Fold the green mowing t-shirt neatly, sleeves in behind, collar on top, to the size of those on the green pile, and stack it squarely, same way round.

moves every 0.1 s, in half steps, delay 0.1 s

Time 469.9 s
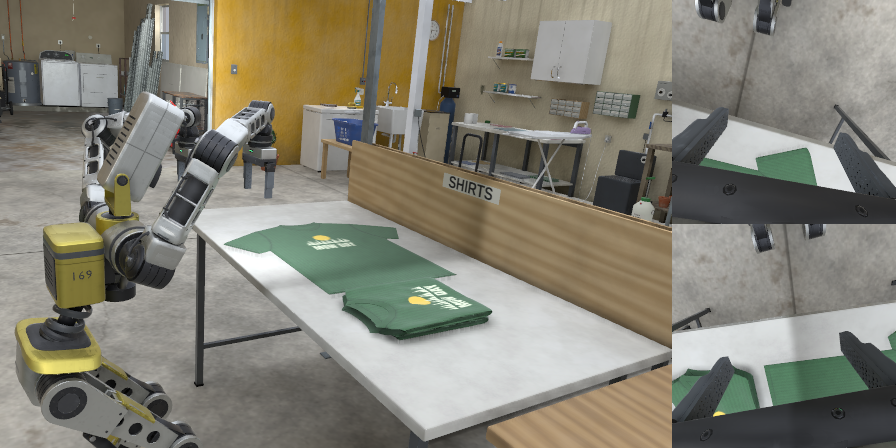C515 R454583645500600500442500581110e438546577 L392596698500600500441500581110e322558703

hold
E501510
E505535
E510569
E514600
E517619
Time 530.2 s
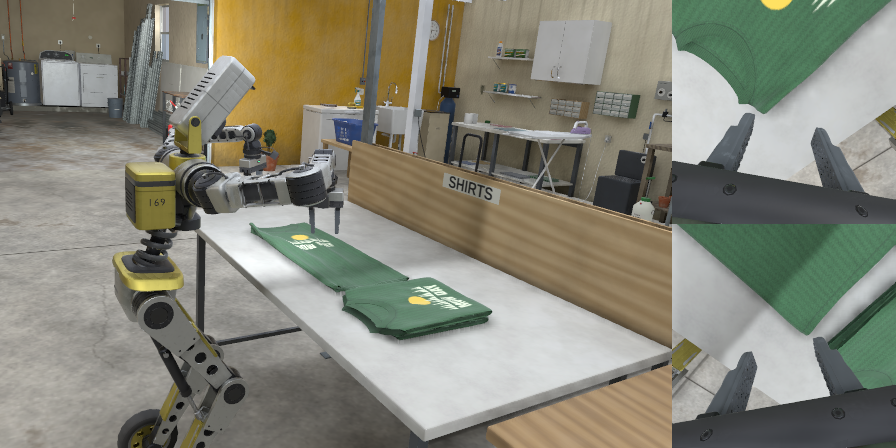C515 R502614666508600505600492494060e490564592 L433614780508600505458508409060e361571798

B500500463
R499500497 B500500448
L504498497 B500500438
R499498497 B500500434
B500500437
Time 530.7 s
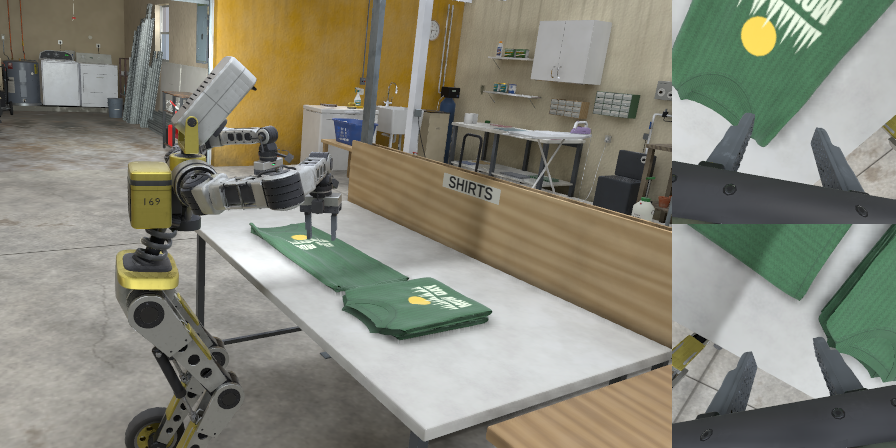C515 R500614647509600504597492478060e478564578 L451614771509600504444508418060e379571800

B500500446
B500500460
R501500502 L498502501 B500500477
hold
L497500504
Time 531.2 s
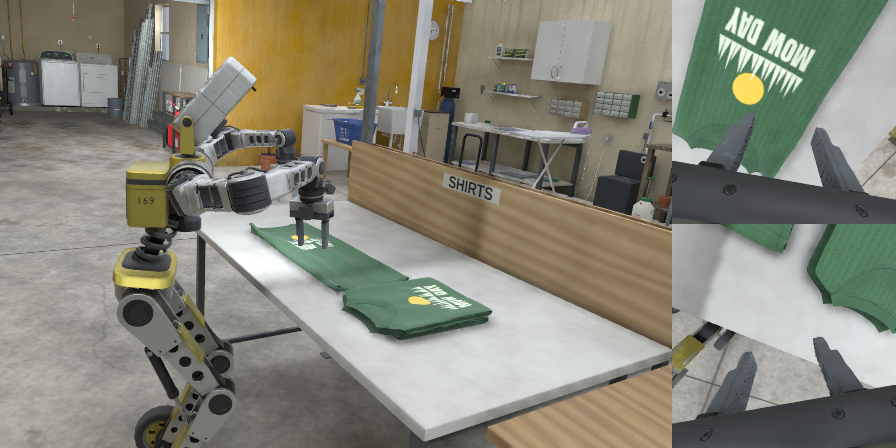C515 R495614630510599503593492463060e460564564 L466614760509600502432508427060e402571800

R500500502 L500500502
hold
hold
hold
R499500506 L502500500500498500500
R497500514500502500500 L506500501500496500500
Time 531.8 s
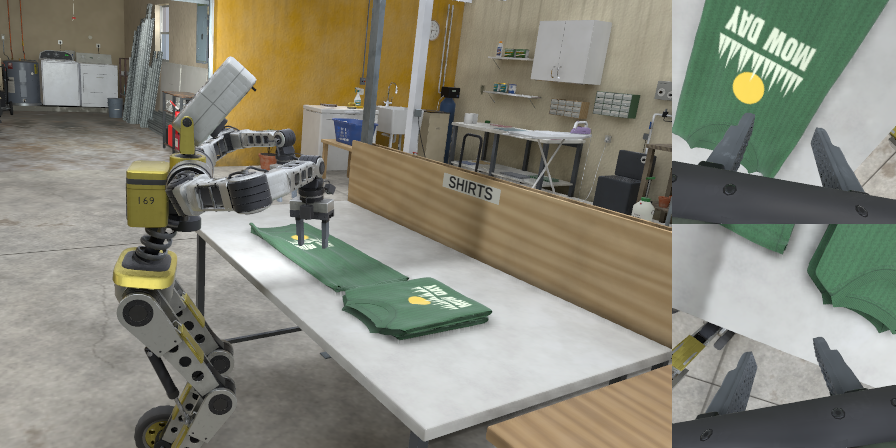C515 R495614631510600502593492464060e460564564 L465614760509600502432508427060e402571800

R494500527500504500500 L512500500500492500500
R492500539500504502500 L518500500500490500500
R489500551500506502500 L524500501498486502500
R487502561500508502500 L528502502498482502500
R486502569500510502500 L534502503500480502500
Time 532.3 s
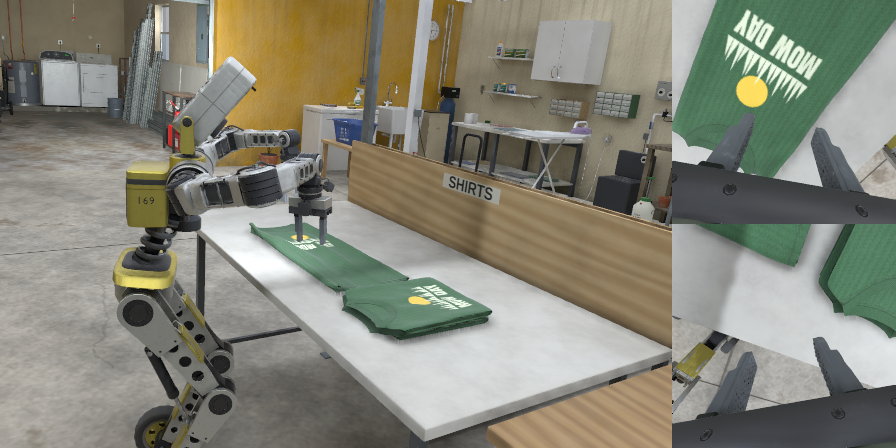C515 R493614641509600502591493460060e465561570 L470614761508600502439507421060e405570799

R487502575502510502500e536476563 L536502501500478502500
R485502581502510502500 L538504502498474500500
R483504584502512502500 L541504500498472500500
R483504584500512502500 L543504501498472502500
R483506580500512502500 L543504499498472502500
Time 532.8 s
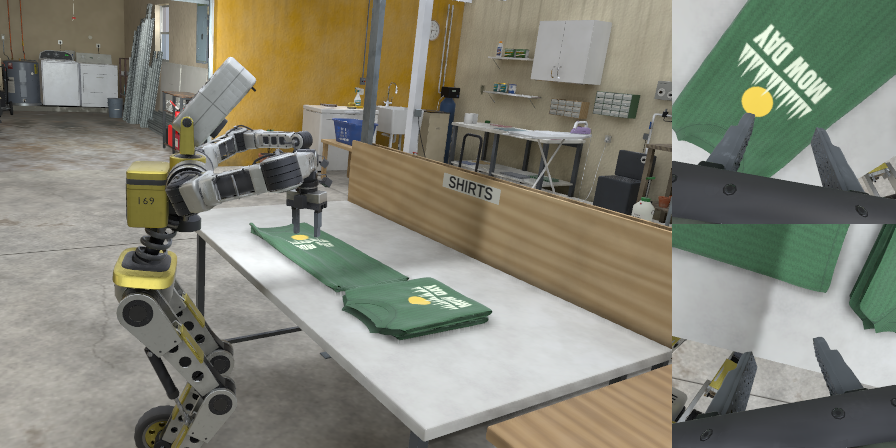C515 R489615662507600501587495451060e475556588 L480615761506600503459505409060e414569797

R484506578502512502500 L541506500498472502500
R484506576502512502500 L541506500500472500500
R485508574502512502500 L539508498500472500500
R485508572502512502500e507492573 L539510498498472502500e532490482
R486508569500512502500 L539510498498472502500e533492480
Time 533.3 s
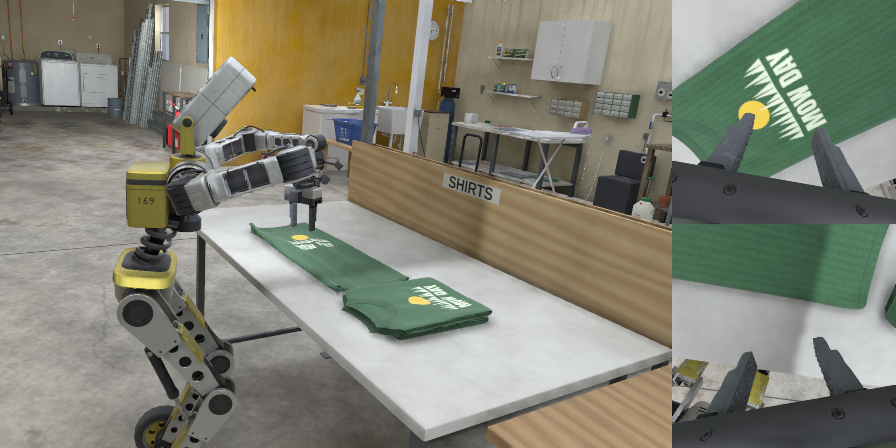C515 R484616682505600500581497441060e481554608 L491617761504600503484503401060e424568792

R486510567500512502500 L539508498500474500500
R487512563502512502500 L538512496500474502500
R487512561502512502500 L538512496498472502500
R488512559502512502500 L536512495498472502500
R488512557500512502500 L534514495498472502500
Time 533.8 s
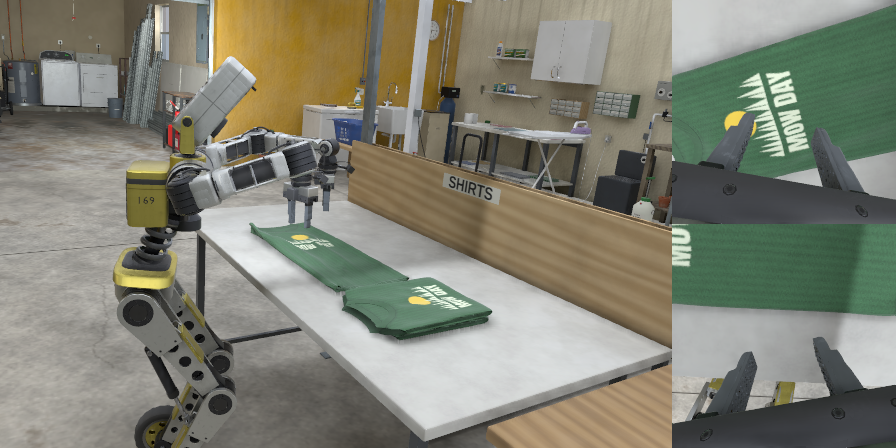C515 R481619699502600500574498432060e482554626 L501619760502600502510501400060e432568787

R491514553500512502500 L536514495498472500500
R492514549502512502500 L536514495498472500500
R490516547502512500500 L534516495500472502500
R491518545500512500500 L534518493500474502500
R491524543500512500500 L532526494500480500500
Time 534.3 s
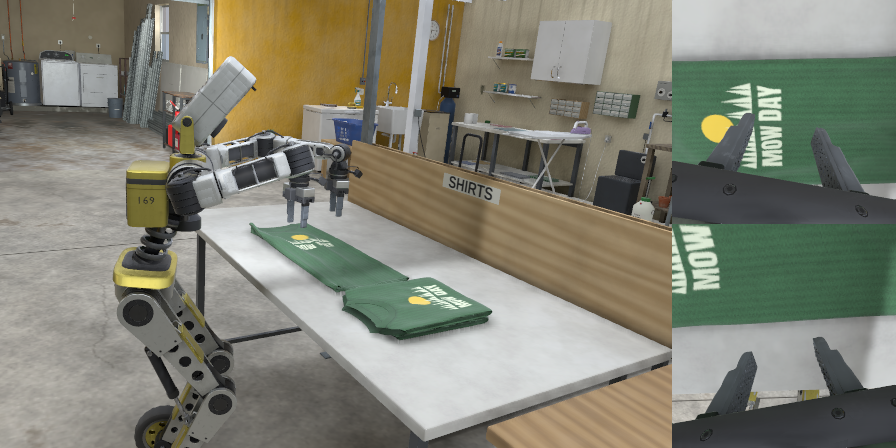C515 R478623713501600500566499425060e480557640 L510623759500600500535500406060e441569780

R494532540502512500500 L532536494500486500500
R495544534502512500500 L530544494500488500500
R496552530500512500500 L528552493500488498500
R495554525500510500500 L524552495500490498500
R496552522500510500500 L520550494500492500500
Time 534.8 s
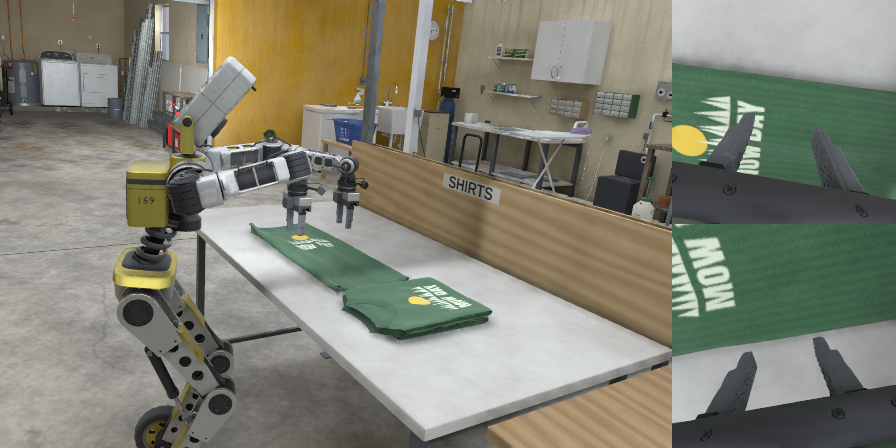C515 R476634722500600500557500418060e477563651 L518634757500600500547500412060e447574774

R497546516500508500500 L515542495500492500500
R498536512502506500500 L513534497
R498522508 L509522498500496498500
R499514504500502498500 L507514497
hold
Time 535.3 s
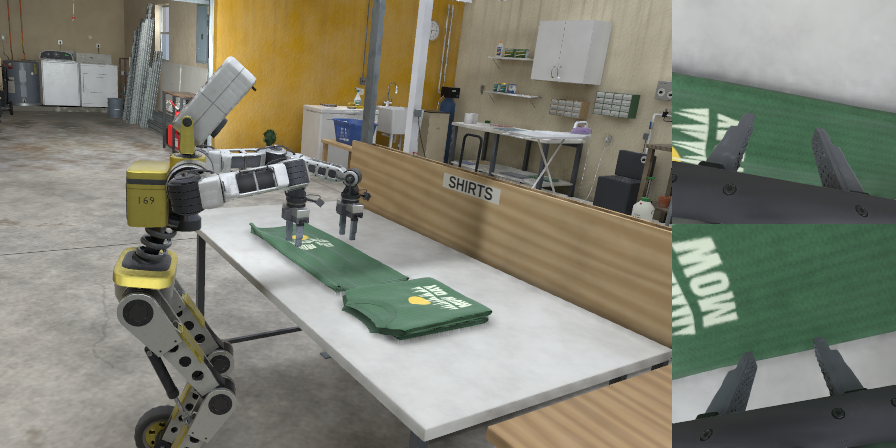C515 R476643726500600500552500415060e476570656 L522643756500600500552500414060e451580769

R500502502
hold
R500500500
L500500500
L500502500
R500502500 L500504500
R502506500 L500506500
R502510500 L500508500
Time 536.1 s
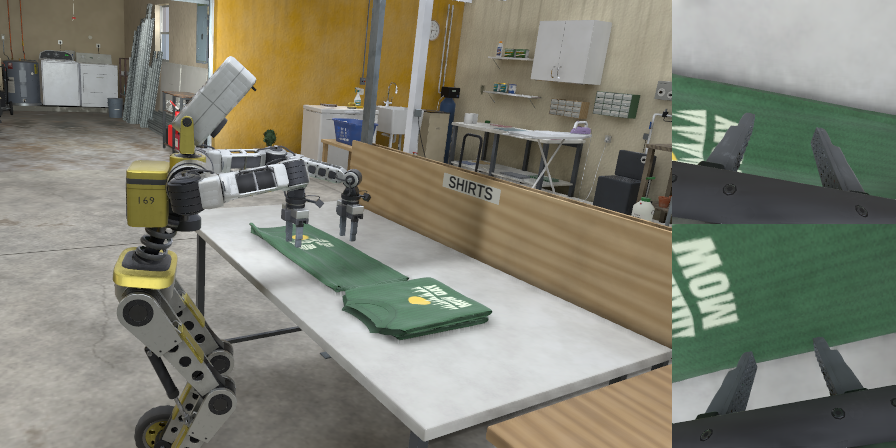C515 R476644726500600500552500415060e476570656 L522644756500600500552500414060e451580769

R500512500 L498512500
R500514500 L498514500
R500516500 L500516500
R502518500 L500518500
R502518502 L498520498
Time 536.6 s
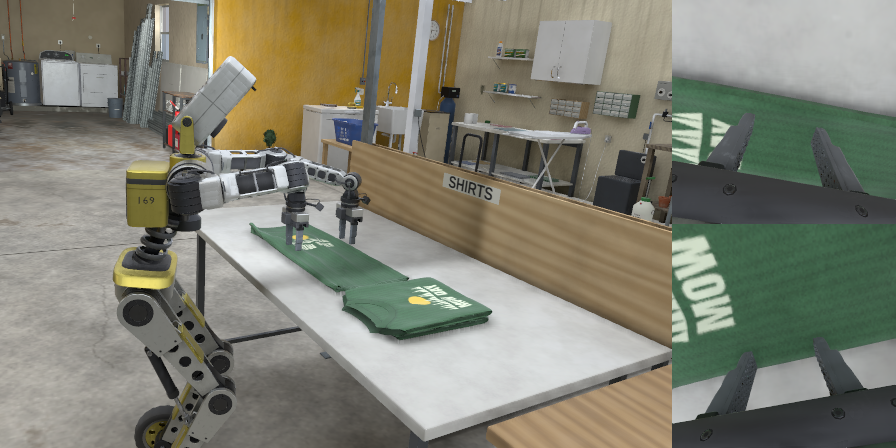C515 R476647726500600500552500415060e476572657 L522647756500600500552500414060e451582769

R502518502 L498518498
R500520500 L500518500
R500520500 L500518500
R500516500 L498518500
R502514500 L498516500
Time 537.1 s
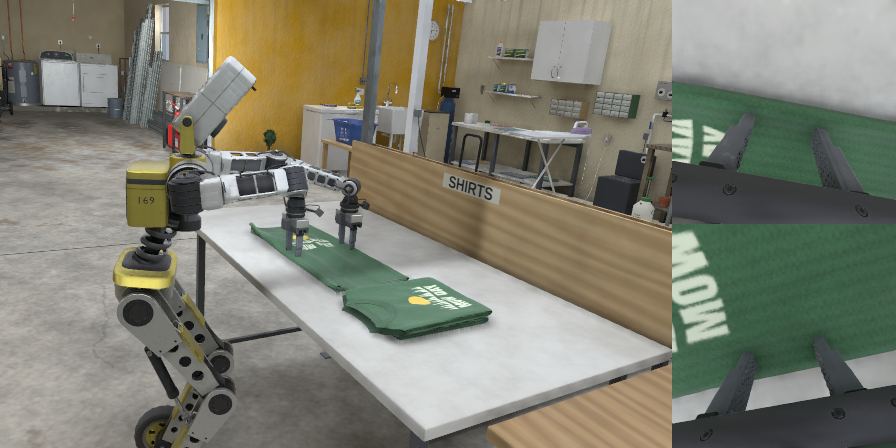C515 R476653726500600500552500415060e476575658 L522652756500600500552500414060e452584768

R502512500 L500512500
R500512500 L500510500
R500510500 L500508500
hold
R500506500 L500506500
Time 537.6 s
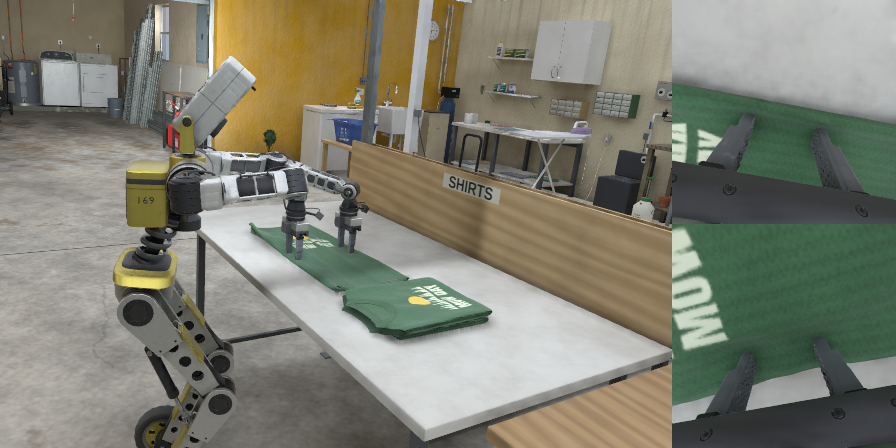C515 R476655726500600500552500415059e476577658 L521655755500600500552500414060e452586768

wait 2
R500504500500500502495 L500504500500500502495
R500504500500500502490 L500504500500500502490
hold
R500504498500500500497 L500504500500500500497
hold
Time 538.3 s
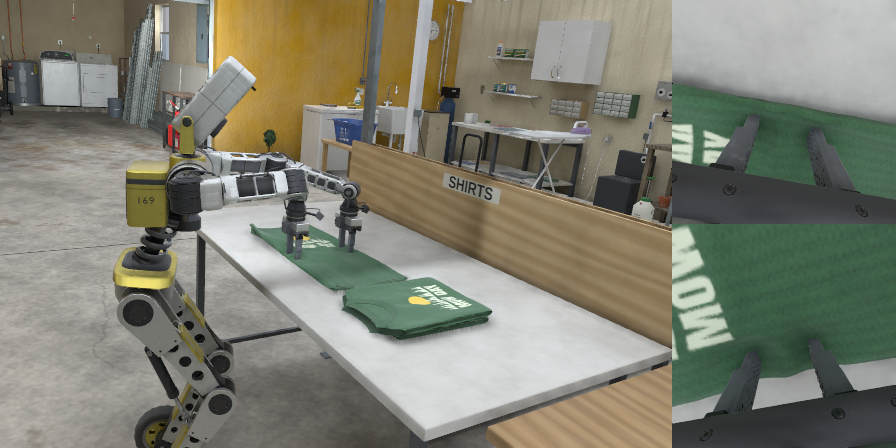C515 R476655727500600500552500415050e476577658 L521655755500600500552500414050e452586768

hold
hold
R500504500498500500496 L498504500498500500496
hold
hold
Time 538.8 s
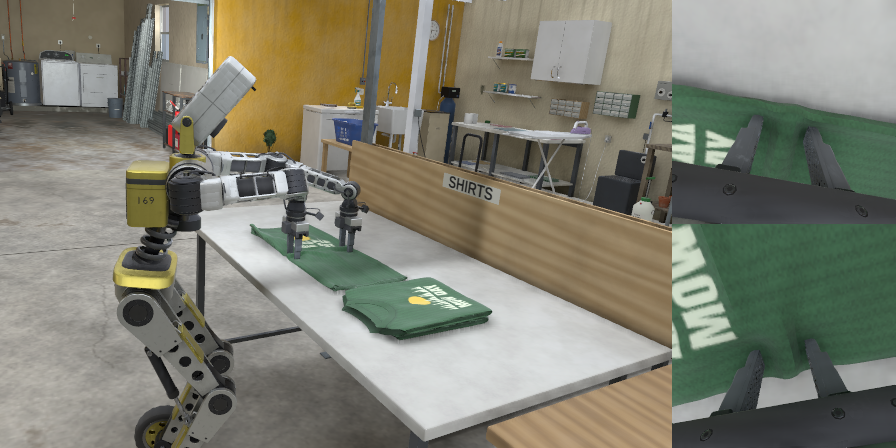C515 R476655727500600500552500414043e476577658 L521655755500600500552500414043e452586768

L500504500
R500504498500500500494 L500504500500500502494
hold
R500504498500500500497
hold
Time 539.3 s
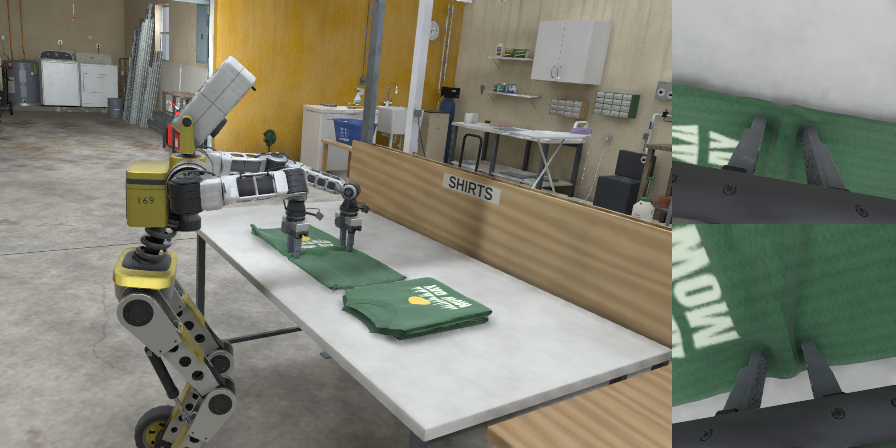C515 R476655726500600500552500414035e476577658 L521655755500600500552500414037e452586768

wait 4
R500504500498500502503
hold
hold
R500504498500500500497
hold
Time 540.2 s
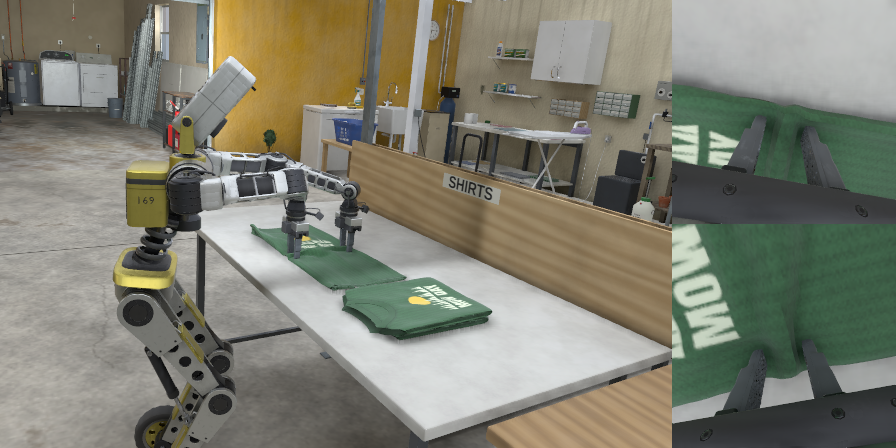C515 R476655727500600500552500414038e475577658 L521655755500600500552500414037e452586768

hold
hold
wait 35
R500504500500500500496 L500504500500500500494
hold
hold
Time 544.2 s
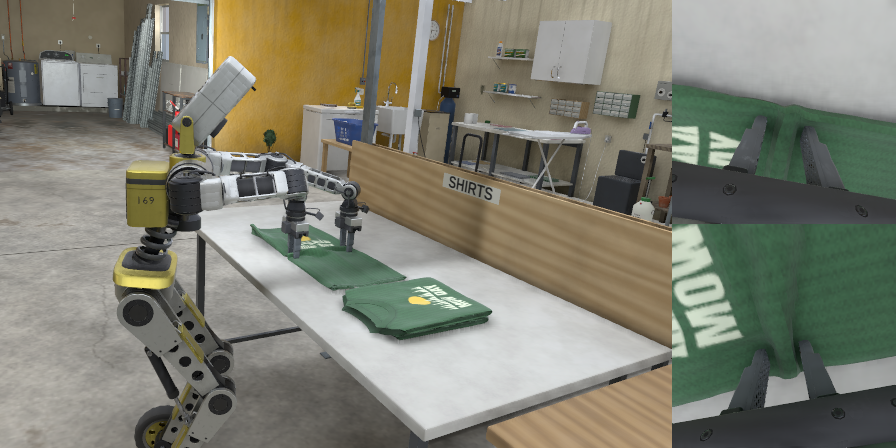C515 R476655727500600500552500414032e476577658 L521655755500600500552500414032e452586768

R500504498500500500497 L500504502500500500497
hold
hold
hold
R500504498498500502496 L500504500500500500496
hold
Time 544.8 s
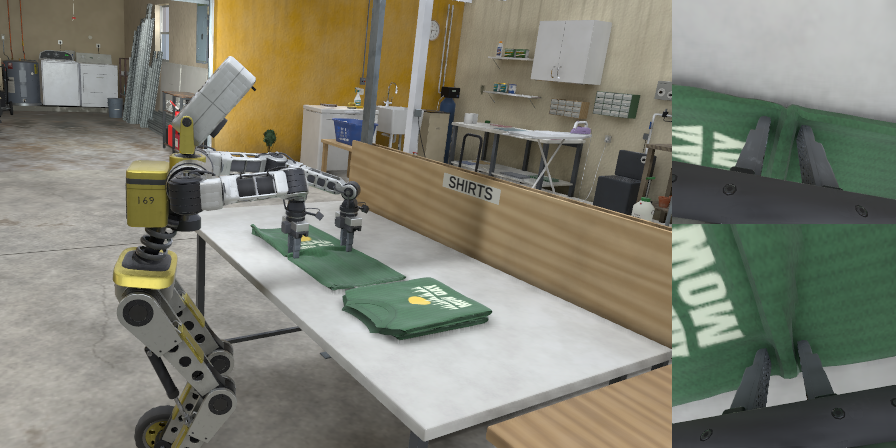C515 R476655727500600501552500414029e476577658 L521655755500600500551500414029e452586768

hold
R500504500500500500500
R500504500500500500493 L498504500500500502493
hold
L500506500
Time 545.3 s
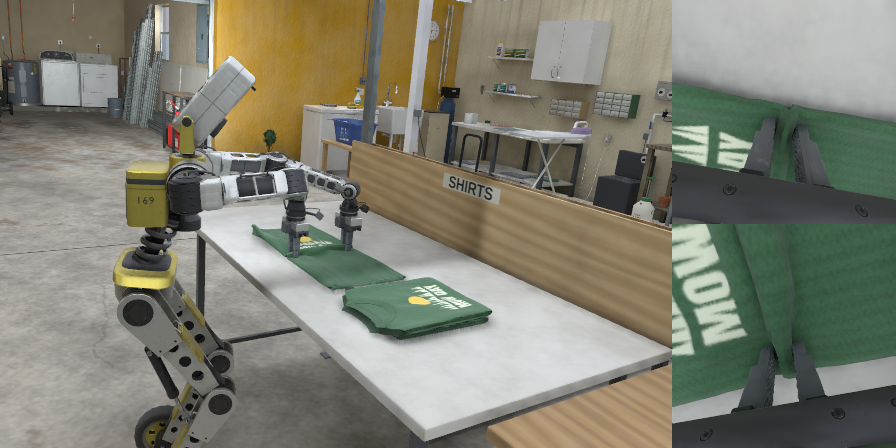C515 R476655727500600500552500414020e476577658 L521655755500600500551500414020e452586768

hold
R502504498500500500490 L500506500500500500490
R502504498500500500490 L500506502500500500490
R500506500498500500494 L500506502500500500495
R500506500498500500494 L498506500498500500495
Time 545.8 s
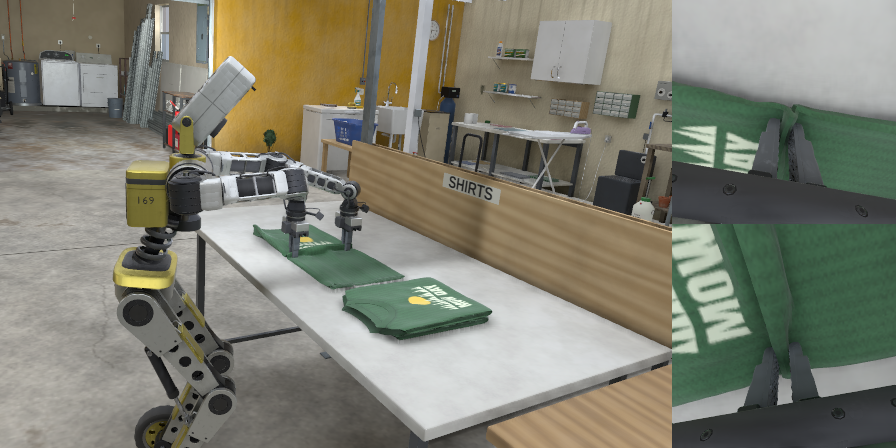C515 R476655726500600501552500414010e476577658 L521655755500600500551500414011e452586768

R500506500500500500495
R502506498500500500495
R502506498500500500495 L500506500
hold
hold
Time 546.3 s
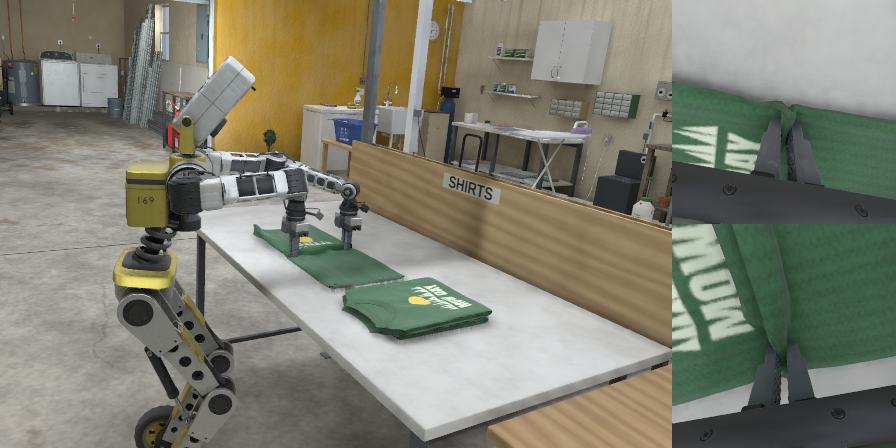C515 R476655727500600501552501414008e476577658 L521655755501600500551499414008e451586768

hold
R500502498 L500504500
R500498498 L500500500
R500492498 L500494500
R500486500 L500486500
R500478500 L500478500
R500472500 L500472500
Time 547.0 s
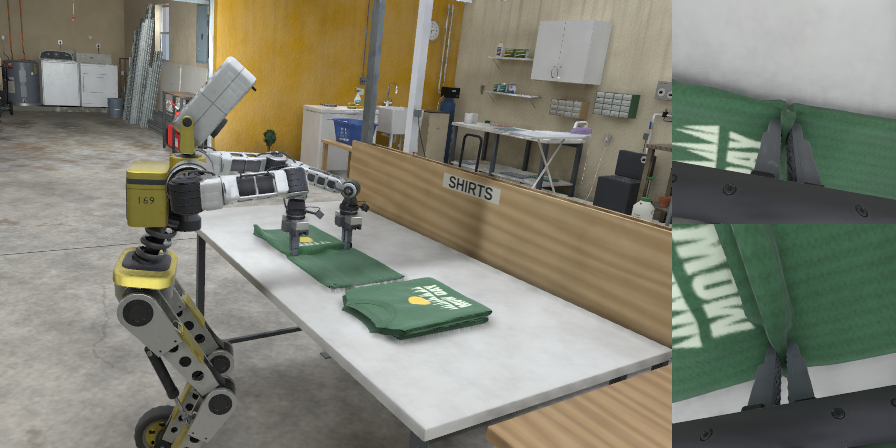C515 R476653726500600500552500414008e476576658 L521653755500600500551500414008e451585769

R500468500 L500468500
R500464500 L500464500
R500462500 L500460500
R500458500 L500458500
R500456500 L500456500
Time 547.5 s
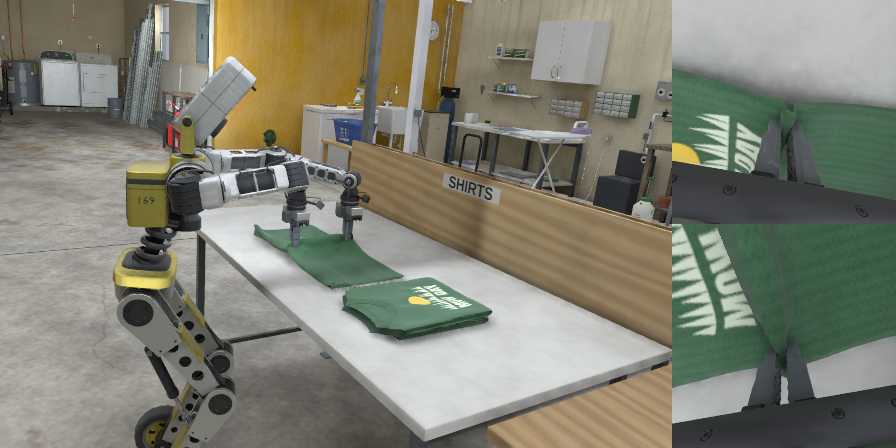C515 R476645726500600501552500414008e476571656 L521644755500600500551499414008e451581770

R500454500 L500456500
R500456500 L500456500
R500456500 L500456500
R500456500 L500454500
R502456500 L500454500
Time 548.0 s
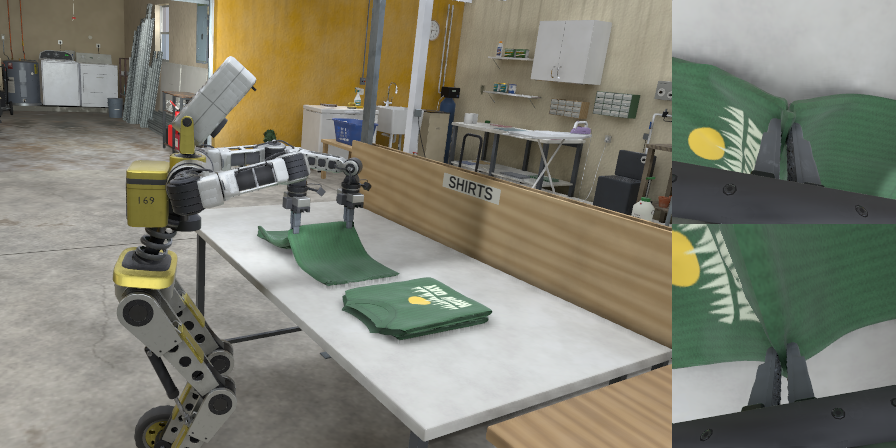C515 R476633726500600500552500414008e475565655 L521633755500600500551499414008e450575770

R500456500 L500456500
R500456500 L500458500
R500456500 L500458500
R500456500 L500456500
R500458500 L500456500502500500500
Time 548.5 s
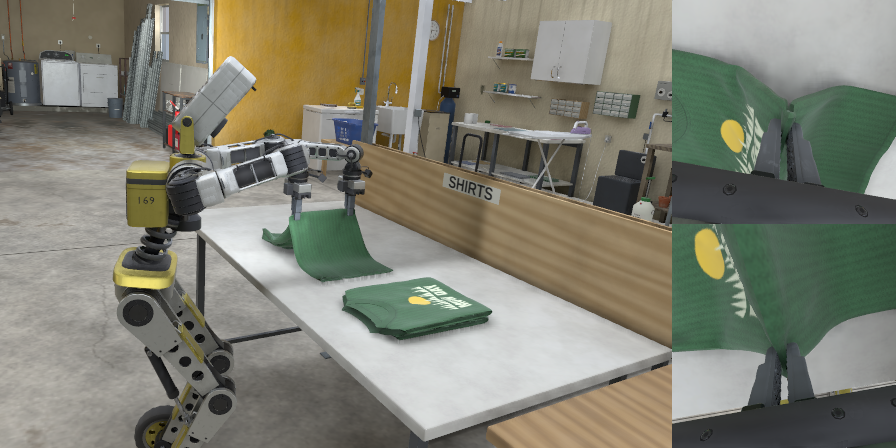C515 R476621726500600500552500414008e474559654 L521621755500600500552499414008e450570769

R500458500500500498500 L500458500502500498500
R498458500 L498458500
R498458500501500496500 L498458500502500498500
R498460500 L498458498502500498500
R498458498 L498458498501500496500
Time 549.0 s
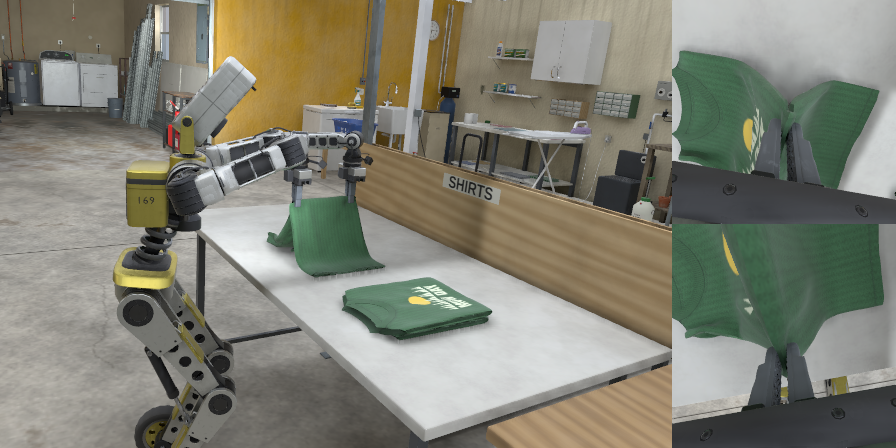C515 R476610726502600501551500414008e472554654 L521609755501600501552500414008e450565768

R496458497502498498500 L496460499
R496458499503498496500 L496460499502500498500
R496460499 L496460497502500498500e496474491
R496462497500500498500 L496460497
R495462497500500498500 L496462497500500498500
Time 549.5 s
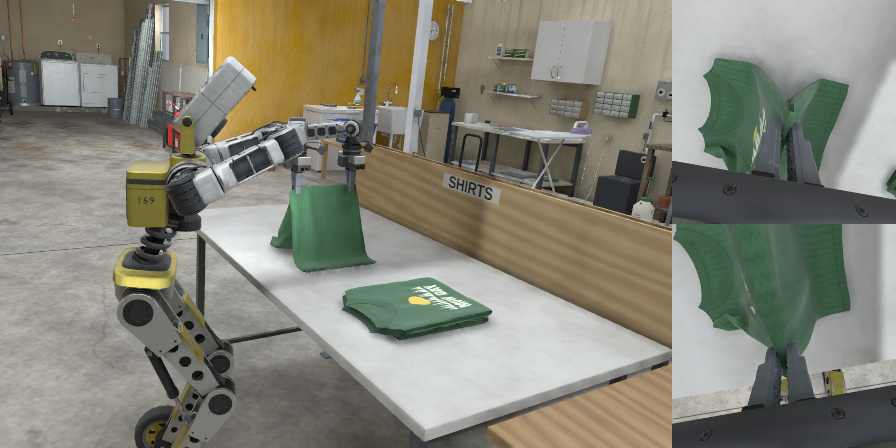C515 R475599726504600502552500415008e470549653 L520599755504600502552500414008e449559766

R496462497501500496500 L496462497501500496500
R496466497 L496464497
R496468499502500498500 L496468499502500498500
R496472499 L496474497
R496476497500500498500 L496476497
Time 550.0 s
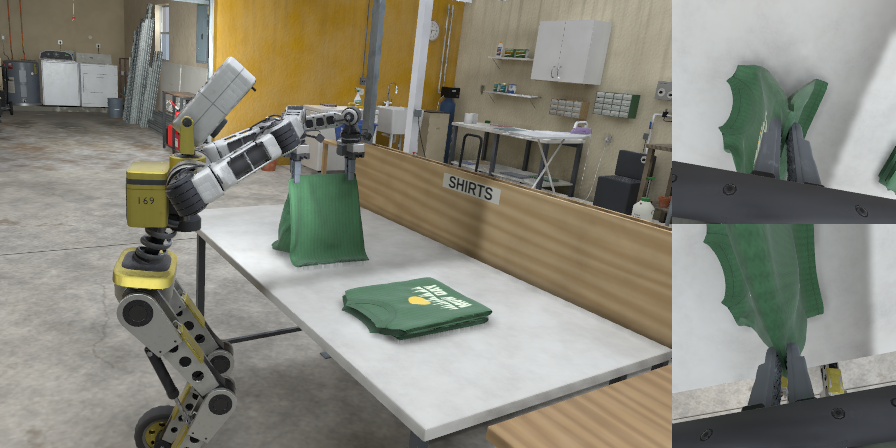C515 R474589725506600503552500415008e468544652 L519589754506600503552500414008e448554765

R496480497 L496480499500500498500
R498484500 L498484500
R500490500 L498488500
R500494500
hold
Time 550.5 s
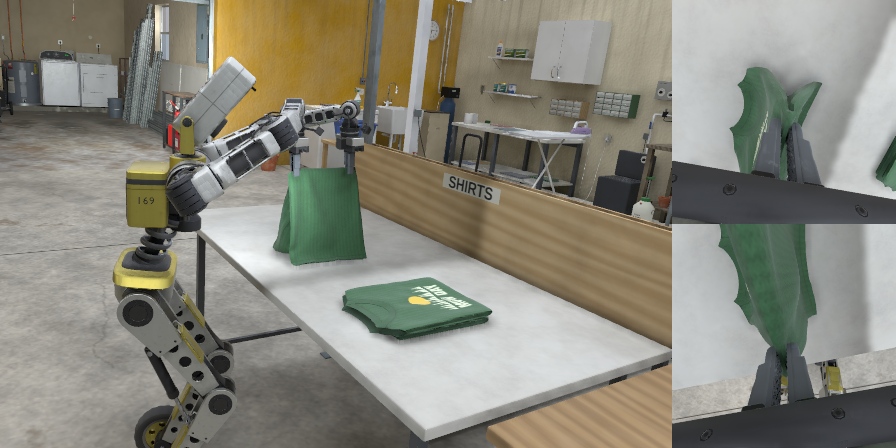C515 R474584725507600503552500414008e466542652 L519584754507600504552500414008e447552764

R498498500 L500498500
hold
hold
hold
hold
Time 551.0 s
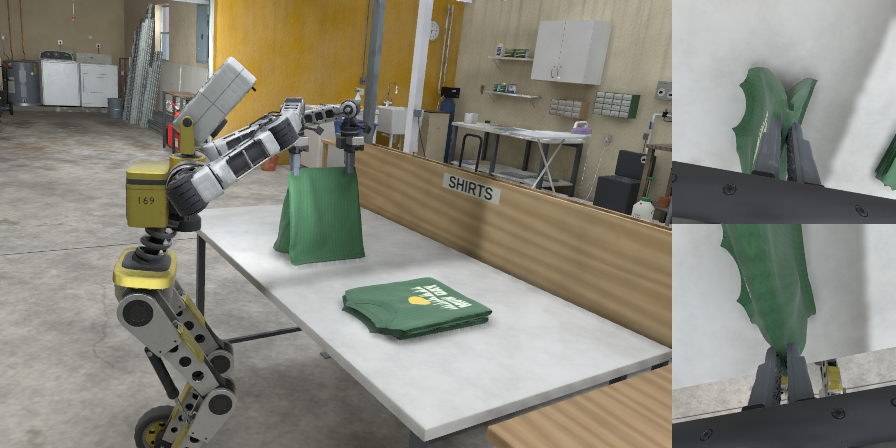C515 R474584725507600504552500414008e466542652 L519584754507600504552500414008e447552764

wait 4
R500498500498500498500 L500498498498500498500
R500496498496500497500 L500496498495500497500
R500492498496500497500 L500492500
R502488500498500498500 L500490500498500498500
R502484500501500496500 L500484498
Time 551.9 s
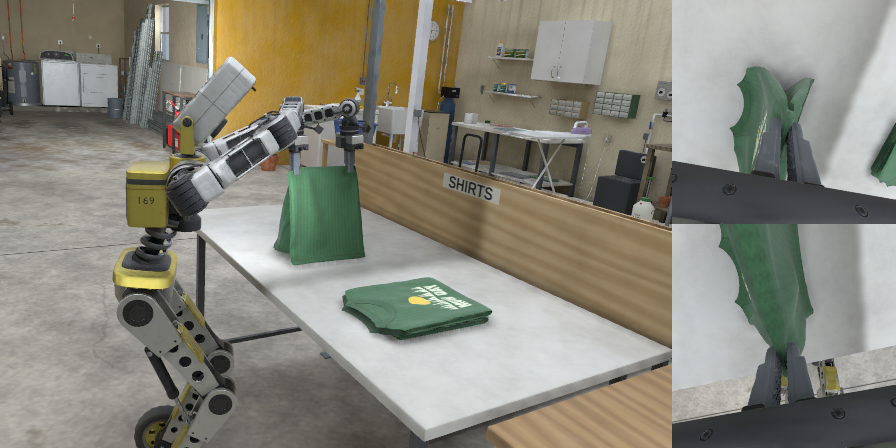C515 R474583725508600502552497414008e465542653 L519583754508600502552497414008e447552764

R500480498 L500480500501500496500
R498478498501498496500 L500478500501498496500
R498476498501498496500 L498476500501498496500
R499474496501498496500 L496472497501498496500
R499472494501498496500 L497472495501498496500
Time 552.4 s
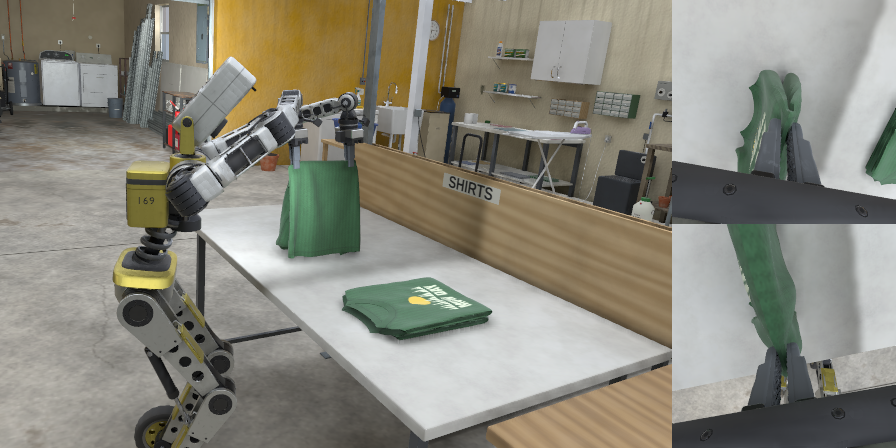C515 R474577724511599503552496415008e464539653 L518577753511599502552496415008e446550764

R499470494501498494500 L497472495501498494500
R497470493499498494500 L496470497501498494500
R496470491499498494500 L495470497501498494500
R496472489501496494500 L493472494501498496500
R497472487501496496500 L493472494501496496500
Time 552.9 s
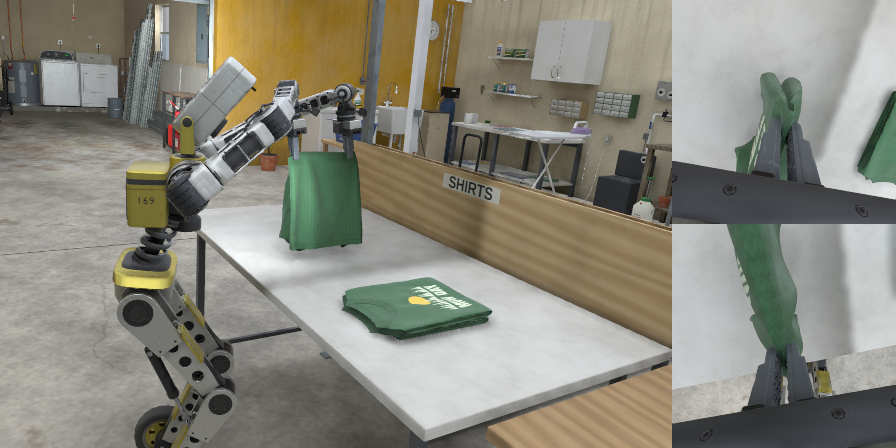C515 R473570722516599503553494416008e461535652 L517570752516599504554494416008e445546763

R496474489499496496500 L491474494499496496500
R496474489499496494500e488480489 L491476494499496494500
R497476487499496494500 L491476494499496494500
R495478485501494496500 L491476492501496496500
R497480483501494496500 L491478492501494496500
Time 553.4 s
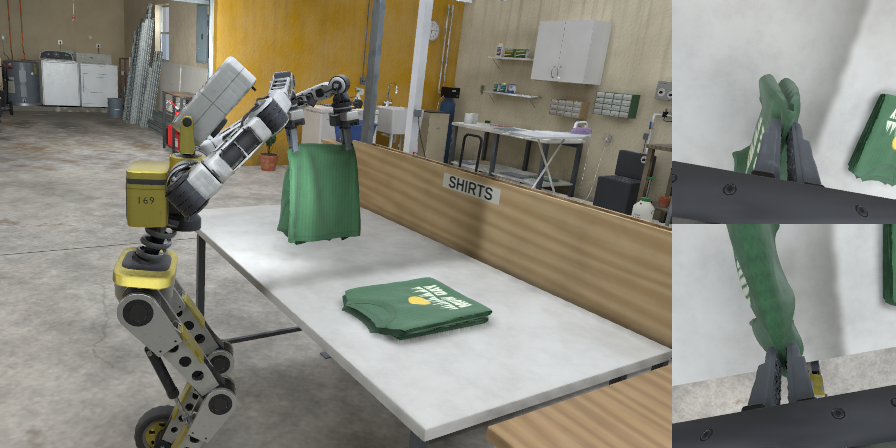C515 R472563719520598504556491418008e459531648 L515563751520598504556492418008e442543764

R498478479499490496500 L489480492499492496500
R502478472497488495500 L486480491497488495500
R504480462495482495500 L482480488497482495500
R510480453495478495500 L479480483495476493500
R511480445495474495500e502482443 L475480481493474493500
